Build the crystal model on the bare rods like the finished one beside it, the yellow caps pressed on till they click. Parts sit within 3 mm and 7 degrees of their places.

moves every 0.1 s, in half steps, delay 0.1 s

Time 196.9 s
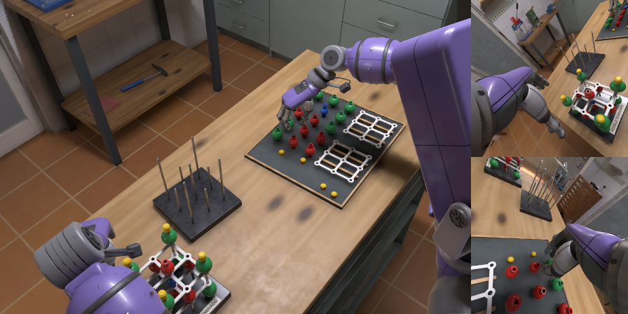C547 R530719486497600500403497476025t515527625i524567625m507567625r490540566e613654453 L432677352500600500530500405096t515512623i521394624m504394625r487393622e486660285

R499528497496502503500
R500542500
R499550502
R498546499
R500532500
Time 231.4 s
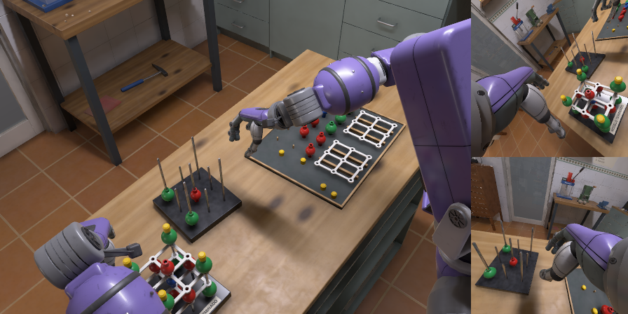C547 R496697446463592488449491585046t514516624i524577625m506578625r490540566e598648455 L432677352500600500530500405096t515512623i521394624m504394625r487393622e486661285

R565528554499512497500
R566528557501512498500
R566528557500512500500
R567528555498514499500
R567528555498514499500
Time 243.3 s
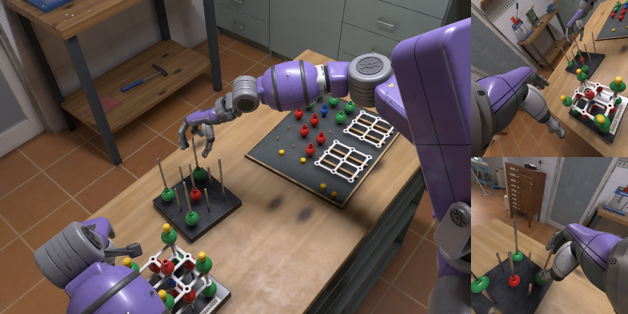C547 R460703454476593472413492549046t514516624i524578625m506578626r490540566e567651448 L432677352500600500530500405096t515512623i521394624m504394625r487393622e486660285

R529428523502510501500
R552466543502516501500
R564500556499520502500
R567516559501522503500
R568526557501522503500
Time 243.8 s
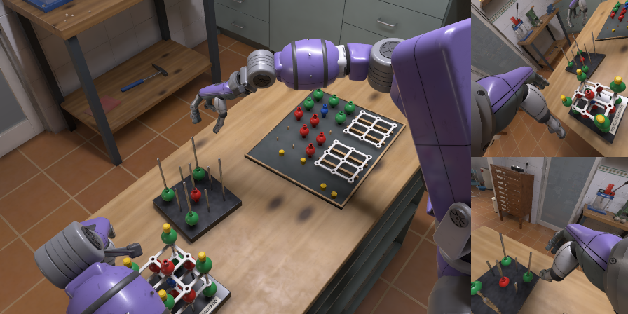C547 R472695465470593477421490561046t514516624i524578625m506578626r490540566e581647453 L432677352500600500530500405096t515512623i521394624m504394625r487393622e486660285

R568528557502522501500
R564526556501520503500
R564526556501520503500e553506506
R564526556501520503500
R565526554502522501500
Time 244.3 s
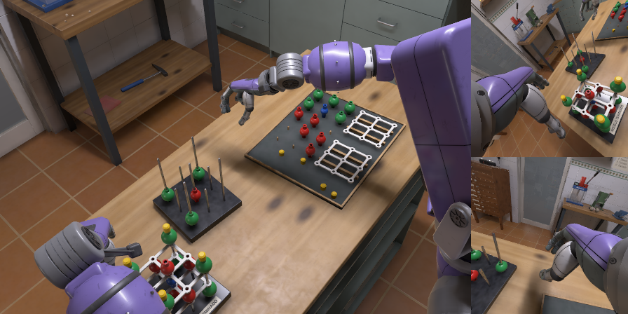C547 R490702480464592485435487575046t514516624i524578625m506578626r490540566e596650455 L432677352500600500530500405096t515512623i521394624m504394625r487393622e486660285

R568528557502522501500
R566524557501522503500
R566526557501522503500
R568526557501522503500
R564526556501520503500
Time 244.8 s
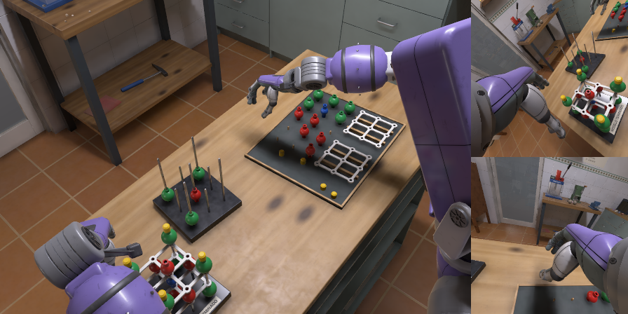C547 R507709495460592493451485586046t514516624i524578625m506578626r490540566e609654454 L432677352500600500530500405096t515512623i521394624m504394625r487393622e486660285

R566526557502522501500
R566526557502522501500
R564524556501522503500
R566526557501522503500
R566526557504522502500
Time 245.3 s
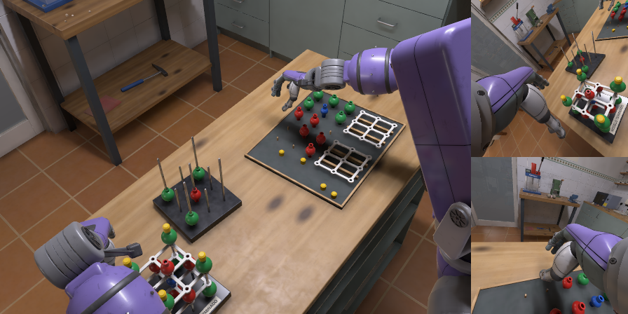C547 R525716511458591502470484594046t514516624i524578625m506578626r490540566e616655453 L432677352500600500530500405096t515512623i521394624m504394625r487393622e486660285

R566526557504522502500
R566526557501520503500
R563526553501520503500
R560524551501520503500
R549520542502518501500
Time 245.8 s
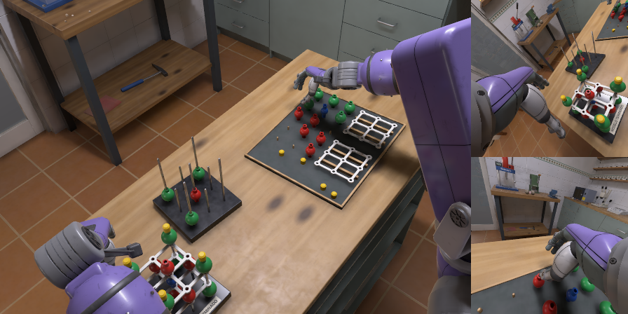C547 R542722526457590512489482598046t514516624i524578625m506578626r490540566e619656452 L432677352500600500530500405096t515512623i521394624m504394625r487393622e486660285

R533512529502512501500
R517506515
hold
hold
hold
R500514500
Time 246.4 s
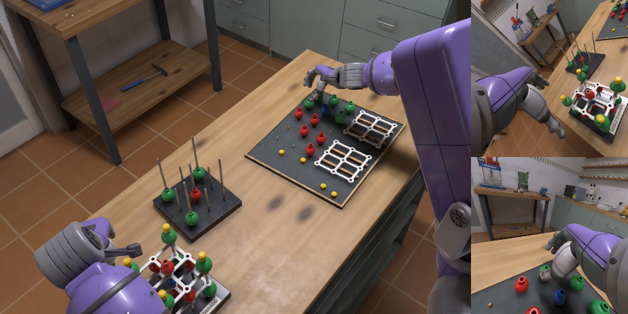C547 R547724530457589515494481598046t514516624i524578625m506578626r490540566e619656452 L432677352500600500530500405096t515512623i521394624m504394625r487393622e486660285

R501528498
R501544498
R503550499498502499500
R500548500
R500532500
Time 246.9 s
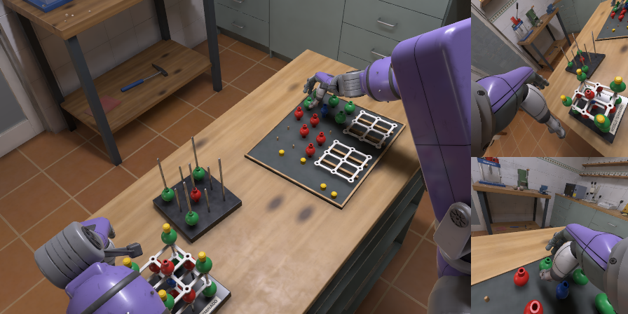C547 R547733529458590514494482598046t514516624i524578625m506578626r490540566e614659453 L432677352500600500530500405096t515512623i521394624m504394625r487393622e486660285

R500518500
R502506501
hold
hold
Rt501503500i500497500m500497500
Rt501506500i500495500m500494500
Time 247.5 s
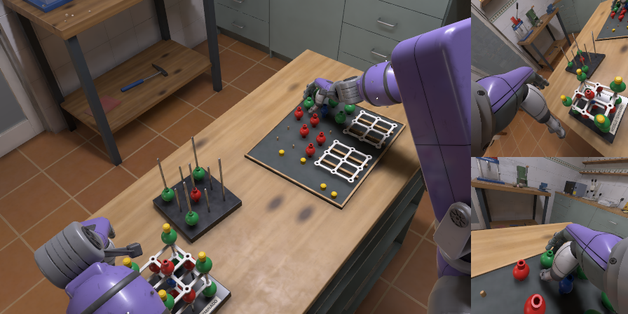C547 R547737530458590514495482598045t515516624i524577625m506577626r490540566e613659453 L432677352500600500530500405096t515512623i521394624m504394625r487393622e486660285

hold
Rt500504500i500495500m500494500
Rt500504500i500496500m500494500
Ri500495500m500494500
Rt500504500i500495500m500494499
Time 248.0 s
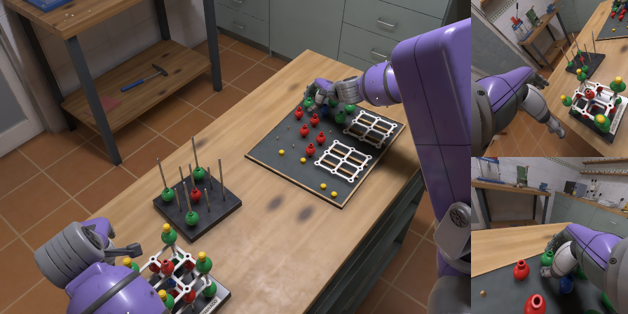C547 R547737530458590514495482598031t515523624i524569625m506568626r490540566e613659453 L432677352500600500530500405096t515512623i521394624m504394625r487393622e486660285

Rt500499500i500495500m500499499
Ri500495500
Rt500505499i499499500m500497499
Rt500511498i499499499m500494499r500500498
Ri499498499r500500497
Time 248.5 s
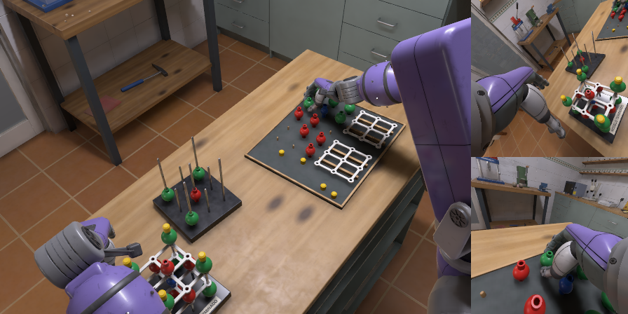C547 R547737530458590514495482598028t515523624i524567626m506567626r490541566e613659453 L432677352500600500530500405096t515512623i521394624m504394625r487393622e486660285

R500498500
R500482500r500500497
R499462497m500494498r500500497
R496434494500498500500
R489416486500496500500t501509498i499497499r500501497
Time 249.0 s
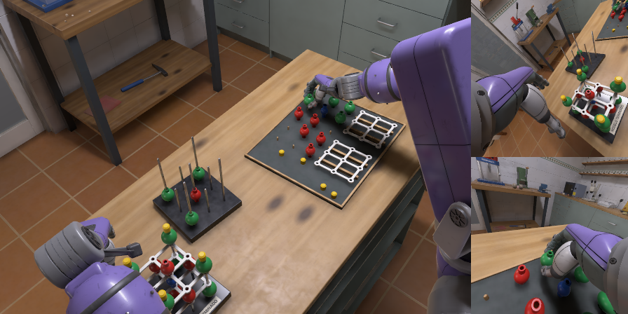C547 R547729529458590514494482598028t515524624i524567625m506567626r490541561e617657452 L432677352500600500530500405096t515512623i521394624m504394625r487393622e486660285

R473422460500492500500
R454440435500486500500i500496499r500501497
R443456421500482500500t501510498i500496499
R438466417500482500500t501511498m500493497r500501498
R436468413500482500500i499495499
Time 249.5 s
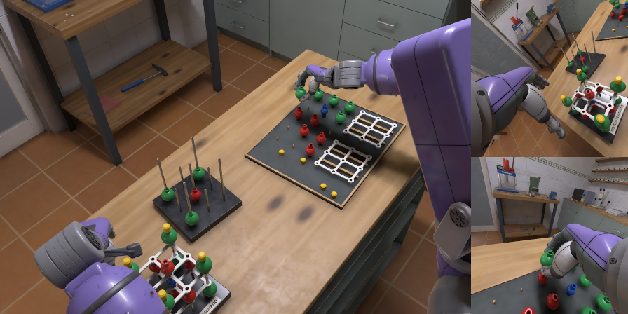C547 R535714512457590509482481597027t515524624i524566625m506567626r490542557e624654450 L432677352500600500530500405096t515512623i521394624m504394625r487393622e486660285

R437470414500482500500r500501499
R437470414499482502500i499496499
R437470414499482502500
R436468411500480500500
R437470414500482500500
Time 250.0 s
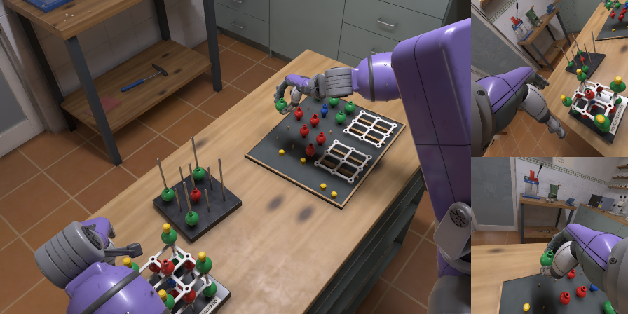C547 R518705489455589502467481592027t515524624i524566625m506566625r490543556e621654451 L432677352500600500530500405096t515512623i521394624m504394625r487393622e486660285

R436468413500482500500
R436468411500482500500
R438468412498482499500
R437470414497482501500e450490511
R436470413499480502500
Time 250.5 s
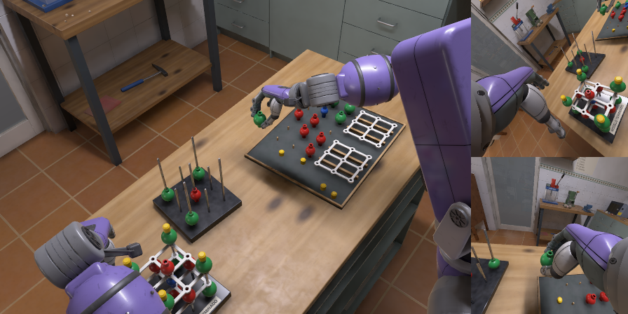C547 R501697466456590495452482586027t515524624i524566625m506566625r490543556e610654454 L432677352500600500530500405096t515512623i521394624m504394625r487393622e486660285

R436466413500480500500
R438472412500482500500
R437470414500482500500
R441472420500482500500e430486497
R444472424500484500500e434480494
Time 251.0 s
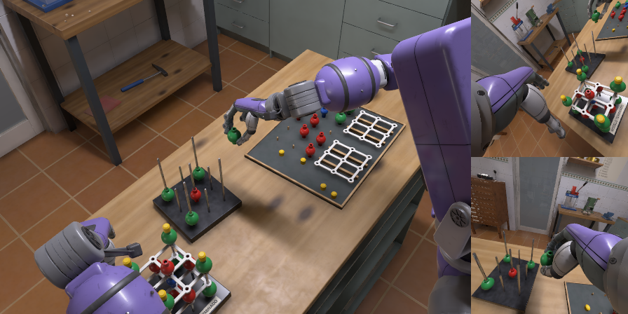C547 R485689442457590487438481576027t515524624i524566625m506566625r490543556e592651455 L432677352500600500530500405096t515512623i521394624m504394625r487393622e486660285

R459482442499488502500
R475496464499492502500
R488506483
R495500496
hold
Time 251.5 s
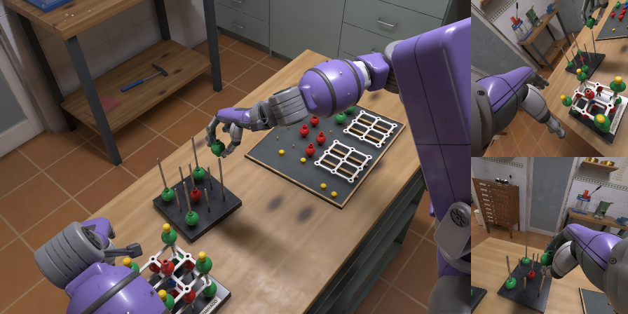C547 R478687434458589485434481572027t515524624i524566625m506566625r490543556e585649454 L432677352500600500530500405096t515512623i521394624m504394625r487393622e486660285

hold
R500502500499500497500
R500506500
R500508500497500496500
R500510500497500496500
R500514500499500497500
